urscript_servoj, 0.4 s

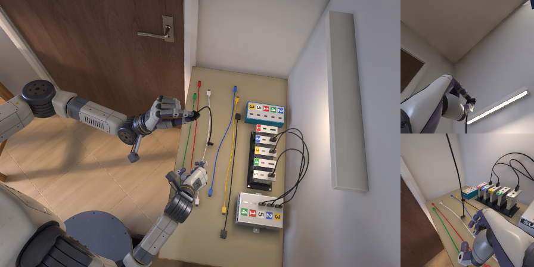R joints -4 13 21 123 34 -69 39, 509 -308 907, 40 57 -72, 83 -55 3, 22, tips 16 22 107, 17 73 108, 6 44 74, -10 40 66, -21 39 59. L joints 76 -3 -87 80 98 49 -27, 532 -291 1260, 45 -88 15, -1 -17 -99, 0, tips 16 -38 123, 16 -58 125, 7 -46 62, -10 -43 56, -22 -42 51. Torso joints 703. Base. Camera 207 -480 2000, 37 17 -91, 50 -86 4
servoj([-0.0687, 0.2334, 0.3630, 2.1508, 0.5920, -1.2096, 0.6893]) # right
rq_move(198) # right
set_thumb([0.016, 0.022, 0.107]) # right
set_index([0.017, 0.073, 0.108]) # right
set_middle([0.006, 0.044, 0.074]) # right
set_ring([-0.010, 0.040, 0.066]) # right
set_little([-0.021, 0.039, 0.059]) # right
servoj([1.3252, -0.0610, -1.5106, 1.3997, 1.7150, 0.8491, -0.4677]) # left
rq_move(255) # left
set_thumb([0.016, -0.038, 0.123]) # left
set_index([0.016, -0.058, 0.125]) # left
set_middle([0.007, -0.046, 0.062]) # left
set_ring([-0.010, -0.043, 0.056]) # left
set_little([-0.022, -0.042, 0.051]) # left
set_torso([0.703])
set_base([0.000, 0.000, 0.0000])

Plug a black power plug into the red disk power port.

servoj([-0.0688, 0.2336, 0.3640, 2.1515, 0.5934, -1.2103, 0.6898]) # right
rq_move(196) # right
set_thumb([0.016, 0.021, 0.107]) # right
servoj([1.3269, -0.0627, -1.5124, 1.3966, 1.7141, 0.8521, -0.4676]) # left
set_thumb([0.017, -0.045, 0.121]) # left
set_index([0.017, -0.050, 0.122]) # left
set_middle([0.007, -0.045, 0.063]) # left
set_base([0.000, 0.000, -0.0003])
